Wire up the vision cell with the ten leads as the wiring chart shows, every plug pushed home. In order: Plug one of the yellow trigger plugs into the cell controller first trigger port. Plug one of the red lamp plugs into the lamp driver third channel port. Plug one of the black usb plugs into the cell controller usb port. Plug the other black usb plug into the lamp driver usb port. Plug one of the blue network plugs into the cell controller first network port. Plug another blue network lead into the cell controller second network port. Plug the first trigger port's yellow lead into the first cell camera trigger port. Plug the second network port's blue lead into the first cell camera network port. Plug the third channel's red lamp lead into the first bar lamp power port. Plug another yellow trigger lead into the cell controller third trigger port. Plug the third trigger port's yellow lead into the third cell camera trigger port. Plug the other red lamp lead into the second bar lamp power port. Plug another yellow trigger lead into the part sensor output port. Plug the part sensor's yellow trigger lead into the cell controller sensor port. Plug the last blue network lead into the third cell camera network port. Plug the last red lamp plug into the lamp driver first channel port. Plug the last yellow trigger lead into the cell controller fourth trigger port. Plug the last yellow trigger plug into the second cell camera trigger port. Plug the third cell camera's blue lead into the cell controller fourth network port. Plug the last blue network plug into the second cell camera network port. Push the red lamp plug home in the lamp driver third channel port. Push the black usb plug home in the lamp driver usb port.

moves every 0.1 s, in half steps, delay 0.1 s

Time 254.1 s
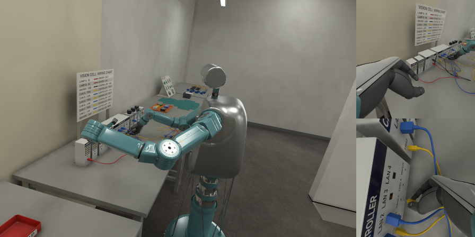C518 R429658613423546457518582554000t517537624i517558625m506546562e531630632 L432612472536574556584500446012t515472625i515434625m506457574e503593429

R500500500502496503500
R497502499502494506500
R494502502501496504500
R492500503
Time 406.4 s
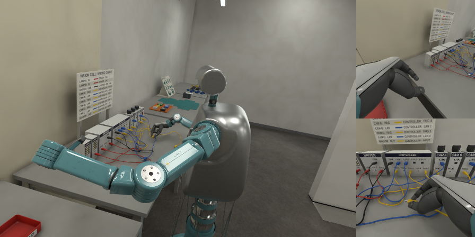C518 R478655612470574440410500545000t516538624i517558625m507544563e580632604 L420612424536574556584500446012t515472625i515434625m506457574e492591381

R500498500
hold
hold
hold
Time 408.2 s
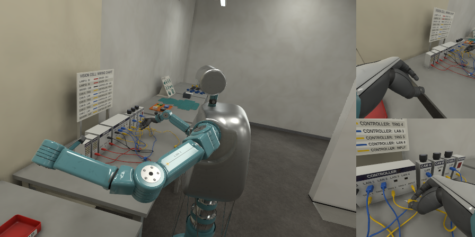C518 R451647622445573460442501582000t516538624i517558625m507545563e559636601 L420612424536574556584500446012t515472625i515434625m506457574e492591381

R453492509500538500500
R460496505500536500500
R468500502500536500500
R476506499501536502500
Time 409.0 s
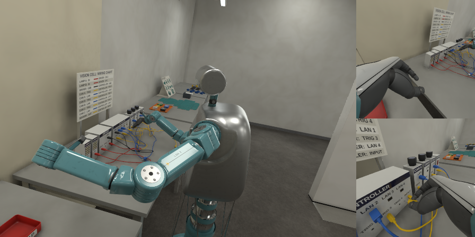C518 R437647624431572494492501600000t515538623i517558625m507545563e538641583 L420612424536574556584500446012t515472625i515434625m506457574e492591381

R495526484501536502500e480500473
R495526489500534500500e481496486
R493526490500530500500e480492494
R488524493500522500500e481488503
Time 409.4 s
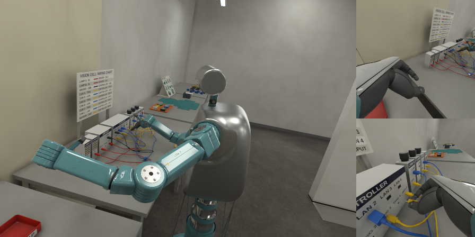C518 R436653622431572511517501599000t516538623i517558625m507545563e533641577 L420612424536574556584500446012t515472625i515434625m506457574e492591381

R483522499502514499500e481486510
R482520502e484486515
R485518503500502500500e490490514
R492510503
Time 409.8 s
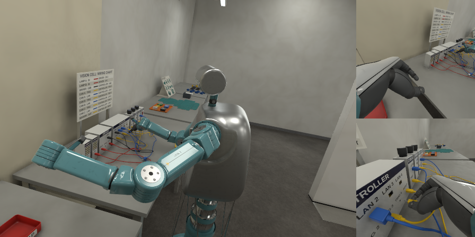C518 R432657622433572518526500597000t516538623i517558625m507545563e529639578 L420612424536574556584500446012t515472625i515434625m506457574e492591381

hold
hold
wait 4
R494500499499504503500
R492500498499508503500e491492504
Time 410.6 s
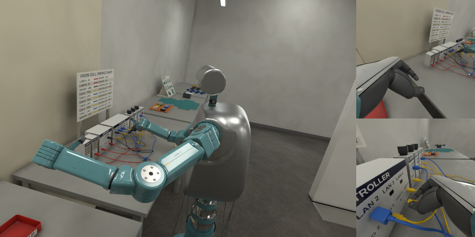C518 R432658623433572518526500597000t516538623i517558625m507545563e529638579 L420612424536574556584500446012t515472625i515434625m506457574e492591381

R492500498
R494500502e494492513
R492500503
R493500504
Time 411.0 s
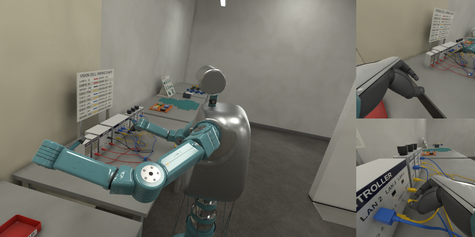C518 R430658622432571520529501596000t516538623i517558625m507545563e527637580 L420612424536574556584500446012t515472625i515434625m506457574e492591381

R492500503
R491500501
hold
hold
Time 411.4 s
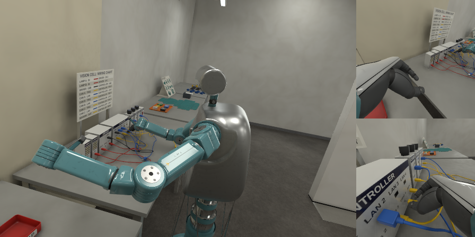C518 R429658623433571520529501596000t516538623i517558625m507545563e525636581 L420612424536574556584500446012t515472625i515434625m506457574e492591381

R498500501
hold
hold
R494500502
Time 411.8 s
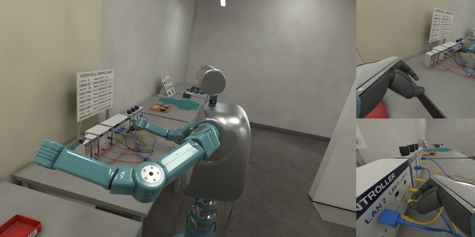C518 R428658623432571520529501596000t516538623i517558625m507545563e525635581 L420612424536574556584500446012t515472625i515434625m506457574e492591381

R491500501
R487500499
R486500500
R486500500
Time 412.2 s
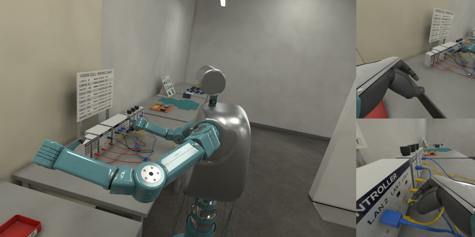C518 R427658623433571520530501596000t516538623i517558625m507545563e524635581 L420612424536574556584500446012t515472625i515434625m506457574e492591381

R483500499
R481500500
R481502500
hold
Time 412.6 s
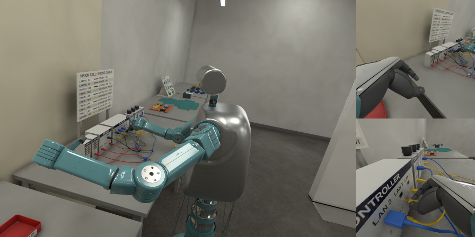C518 R426658623433571521530500595000t515539623i516558625m507545563e522634580 L421611424536574556584500446012t515472625i515434625m506457574e492591381

hold
hold
R496500501
R501500502t505524489i504475488
R501500502t502509497i501491497
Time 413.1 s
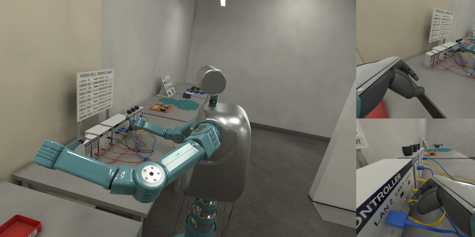C518 R426658623433571521530500595000t515539623i516559625m507545563e522634580 L421611424536574556584500446012t515472625i515434625m506457574e492591381

R500500500t499500500i499501500
Rt499499500i499501500
Rt499499500i500502500
Rt500498500i500502500
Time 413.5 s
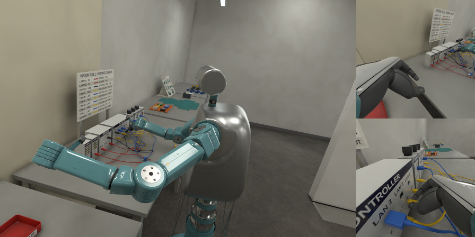C518 R426658623432571520529501596001t515536624i516561625m507545563e523634580 L420612424536574556584500446012t515472625i515434625m506457574e492591381

Rt500494500i500505500m500500502
Rt501491500i500506500
Rt501493500i500504500m500499507
Ri499501500m500500506
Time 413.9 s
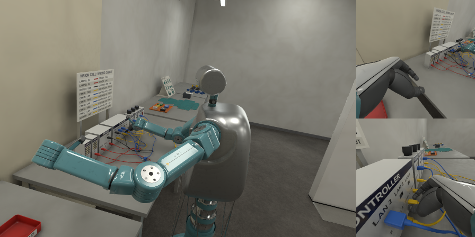C518 R426658623432571520529501596010t515530624i516566625m507545564e523634580 L420612424536574556584500446012t515472625i515434625m506457574e492591381

Rm500500506
R506492498m500500505
R515482497m500499504
R527470497500496500500
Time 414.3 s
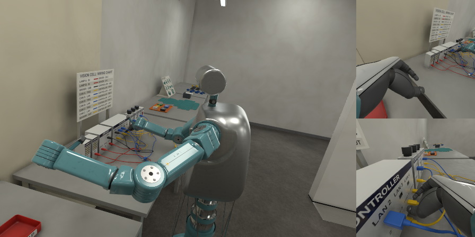C518 R427657623433571520529501596012t515528624i515566625m507544572e523634581 L420612424536574556584500446012t515472625i515434625m506457574e492591381

R536464496500492500500
R544462498500482500500
R550464500500470500500e570516545
R558468500500464500500e581510554
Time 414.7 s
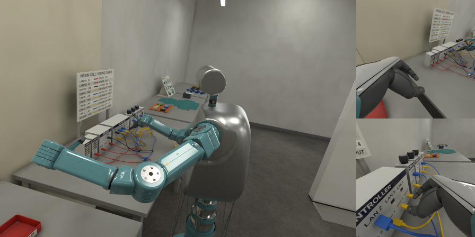C518 R435649622431571514520501598012t515527624i515566625m507543573e531638584 L420612424536574556584500446012t515472625i515434625m506457574e492591381

R560472501499462498500
R560476501499460498500
R562480503502460499500
R562484503502462499500
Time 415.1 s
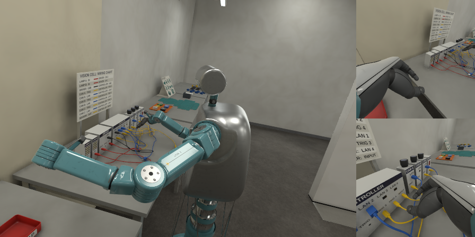C518 R448644622430571494492500600012t515527624i515566625m507543573e548639595 L420612424536574556584500446012t515472625i515434625m506457574e492591381

R562486503499462498500
R562488503499462498500e592460552
R562488503500462500500
R560490501500462500500
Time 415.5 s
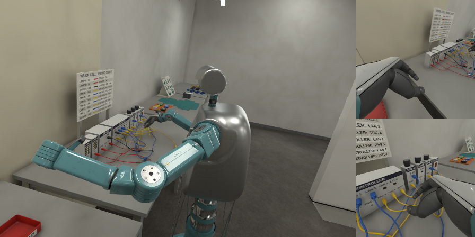C518 R461641622435572476465500594012t515527624i515566625m507543573e568633605 L420612424536574556584500446012t515472625i515434625m506457574e492591381

R559494502499462498500
R559496502499462498500
R559498502499462498500
R560502501500462500500
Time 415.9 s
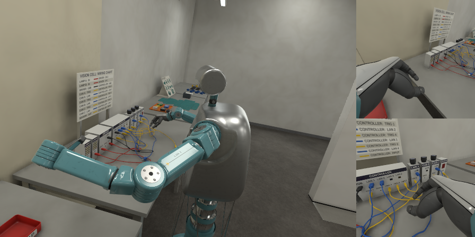C518 R474639621445573459440500580012t515527624i515566625m507543573e585622613 L420612424536574556584500446012t515472625i515434625m506457574e492591381

R558504500500462500500
R558506500499462498500
R558508500501462497500
R559512499502460499500
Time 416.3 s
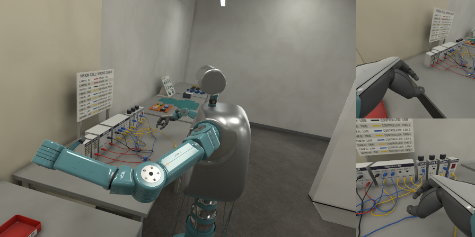C518 R487640621459573446421500561012t515527624i515566625m507543573e596612615 L420612424536574556584500446012t515472625i515434625m506457574e492591381

R559514499500460500500
R559514499500460500500
R559516499500462500500
R558518498500462500500
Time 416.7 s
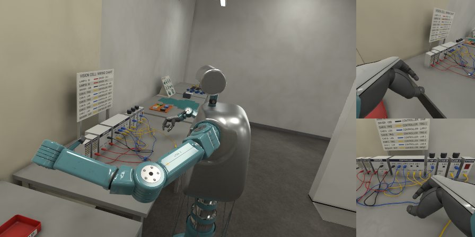C518 R501643621475573437407500536012t515527624i515566625m507543573e600612613 L420612424536574556584500446012t515472625i515434625m506457574e492591381

R557520496502460499500
R556524494502460499500
R552530492502462499500
R540534488501466497500
